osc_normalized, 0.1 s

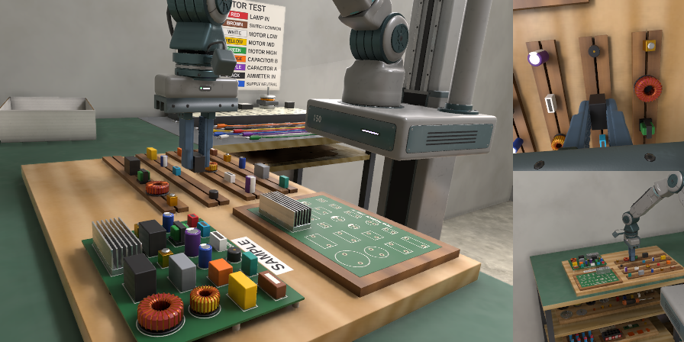R 599 231 70, 0 -1 -100, 99 13 0, 16. Camera 784 785 216, -45 -86 -26, -89 45 6

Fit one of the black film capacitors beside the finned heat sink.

[-0.031, 0.109, 0.038, 0.000, 0.000, 0.000, 1.00]
